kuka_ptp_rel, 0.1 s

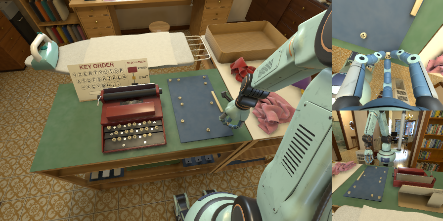R joints 21 18 127 7 27 72, 340 -137 902, 1 0 -100, -15 -99 0, 14, tips 0 -14 147, 14 8 146, -13 7 146. Torso joints 277. Base. Head -8 56. Camera 43 200 1515, 55 -8 -83, -14 -99 0

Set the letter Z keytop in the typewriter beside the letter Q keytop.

PTP_REL {A1 -2.05, A2 -1.69, A3 1.23, A4 -0.45, A5 0.09, A6 -4.14}
GRIP(10.6)
